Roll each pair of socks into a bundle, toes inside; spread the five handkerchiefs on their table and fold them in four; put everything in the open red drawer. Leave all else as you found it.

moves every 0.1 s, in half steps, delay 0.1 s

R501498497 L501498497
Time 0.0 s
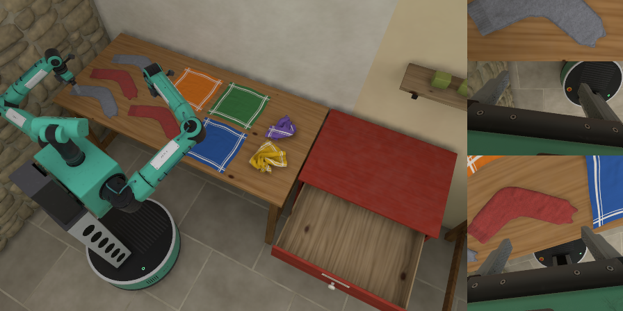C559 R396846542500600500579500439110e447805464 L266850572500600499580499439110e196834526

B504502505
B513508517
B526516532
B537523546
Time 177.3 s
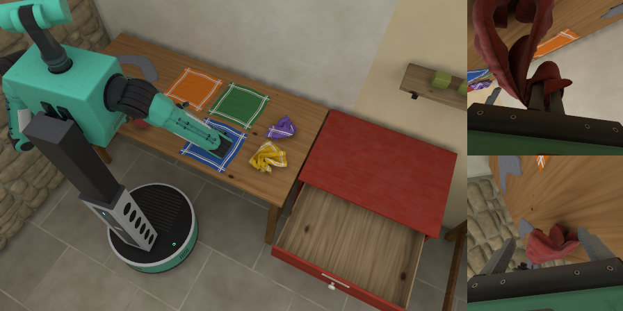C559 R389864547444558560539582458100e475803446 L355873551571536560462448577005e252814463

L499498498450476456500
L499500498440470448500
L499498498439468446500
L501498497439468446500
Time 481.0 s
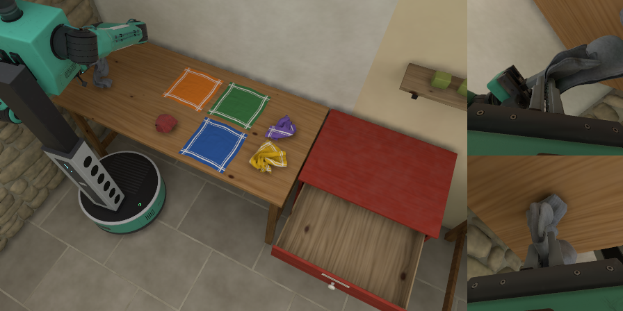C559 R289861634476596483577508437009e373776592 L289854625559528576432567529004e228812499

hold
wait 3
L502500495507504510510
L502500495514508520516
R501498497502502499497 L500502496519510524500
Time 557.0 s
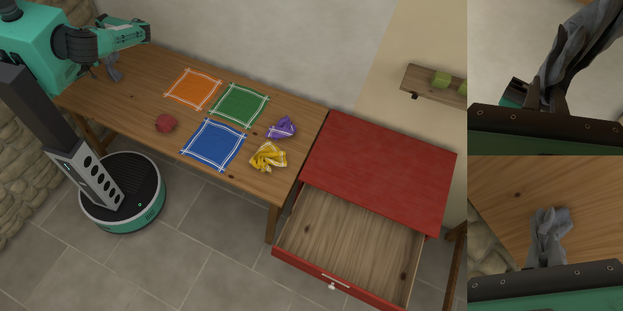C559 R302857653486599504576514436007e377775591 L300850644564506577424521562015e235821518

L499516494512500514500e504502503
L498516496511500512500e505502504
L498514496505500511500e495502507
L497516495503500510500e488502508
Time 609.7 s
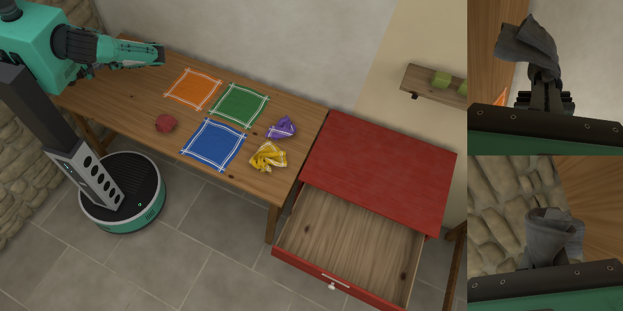C559 R288860643423534554519593468019e394791568 L291858631561515578495403523004e187816539

L501498502502500499510
L500498500502500499506
L500498500
R498498496500500500497 L502498499501500502505
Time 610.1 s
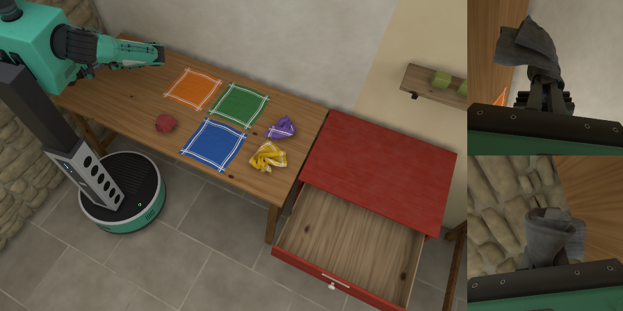C559 R288860643423534554519593468018e394791568 L291858631561514578495403522009e186816540

hold
R501496497501500502497
R501498497
hold
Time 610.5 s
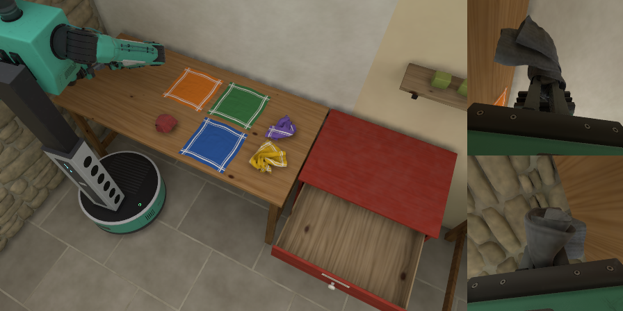C559 R288860643423534554518593468018e394791569 L291858631561515578495403522014e186816540

L500498500
L497496495494498492500
L492496488487496484500
L489496483485496479500
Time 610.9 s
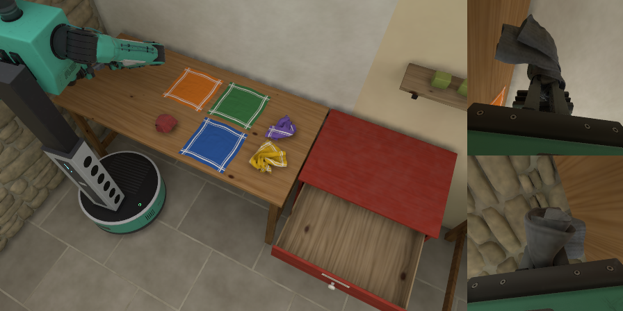C559 R288860643423534554518593468018e394791569 L291858631561515578491404526014e186816539

R501498497500500500497 L489496483484496477500
R501498497500500500497 L489496483482496478500
L489496483482496478500
R501498497500502500497 L488496481484498477500
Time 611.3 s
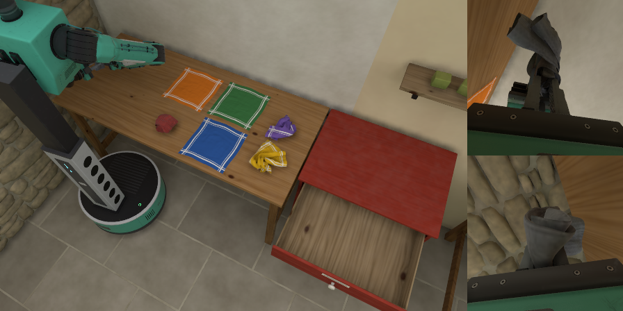C559 R288860643423534553518593468018e394791569 L288858628561515578474411537014e182814540

L488496481484498477503
L486494480484496477500
L482494473481496476500
L478494471480496474500
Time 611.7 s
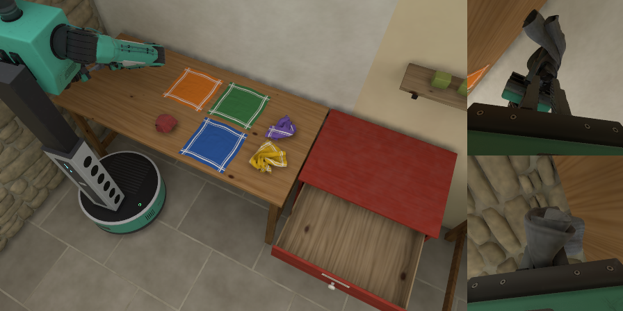C559 R288860643423534554518593467017e394792568 L286857624561515578460421546017e178811541

L477494469479494472500
L477494469479494472500
L477492469480496474503
L480492470480496474500
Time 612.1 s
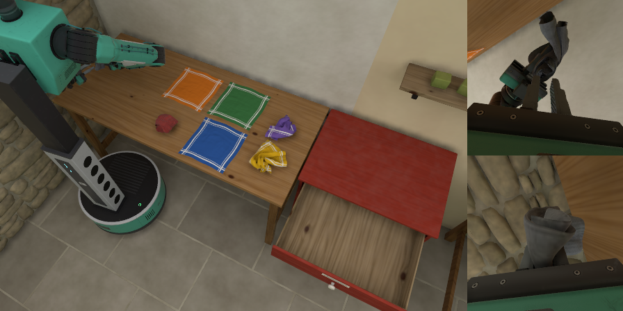C559 R288860643423534554518593467017e394792568 L281856618561515578444439556017e171807540

L480494470480496474500
L486496478486496480500
L493498490
hold
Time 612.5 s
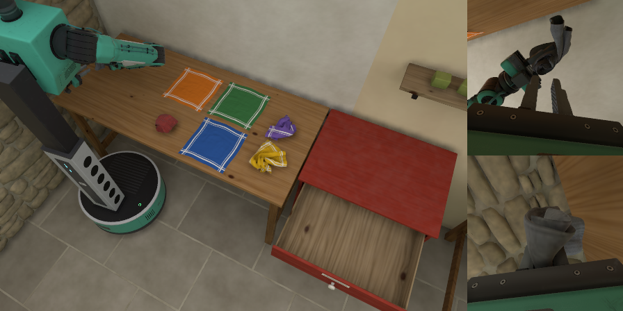C559 R288860643423534554518593467017e394792568 L276855612561515578432459561020e166803540

hold
R527498470498498492500
R555500440495498487500
R566502428493498486500
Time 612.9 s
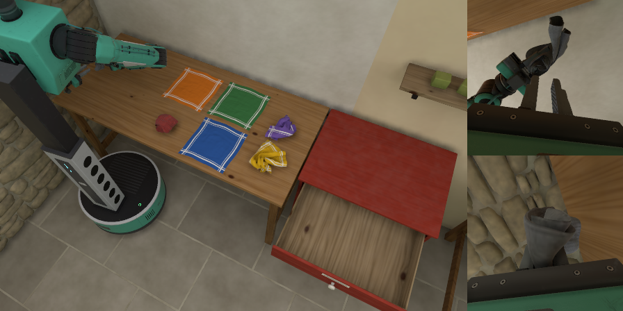C559 R292860639424538553522592466017e397792565 L276855613561515578432459561020e166803540

R564500431493496486500
R558500437493496486500 L501498497
R553502441493498486500
R553502441493498486500
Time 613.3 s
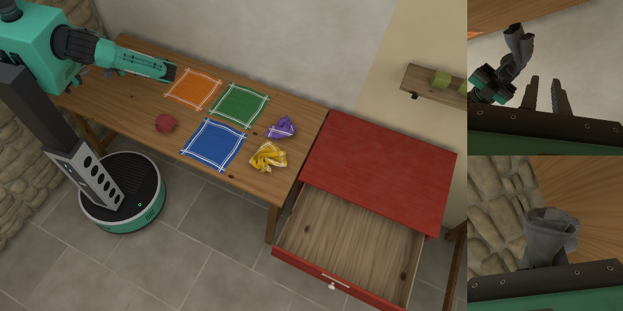C559 R305861625428549549533586462017e409796545 L276855612561515578432459561020e166803540

R552502444493498486497
R550502445493498486500
R547504447492498484500
R545502452494496483500
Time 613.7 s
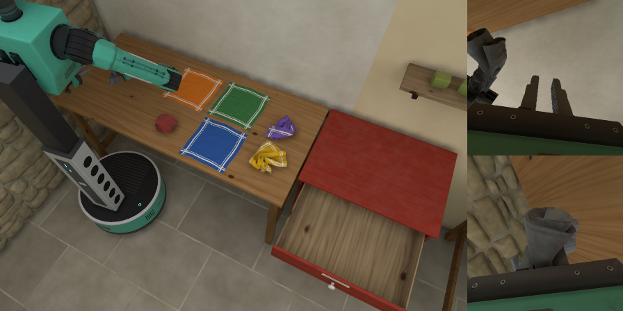C559 R317862613433559545543580458017e416795531 L276855612561515578432459561020e166803540

R543504453493496486500
R542504454493498486500
R538502456492498484500
R535502459492498484500
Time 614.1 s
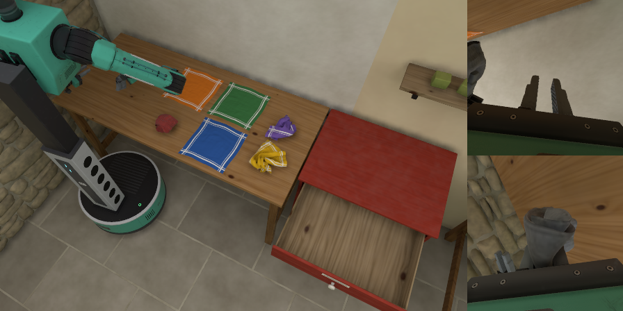C559 R327863603440569540553572455017e422791522 L276855612561515578432459561020e166803540

R534504460492496484500
R533504463492496484500
R530502467494498485497
R527504468494498485500
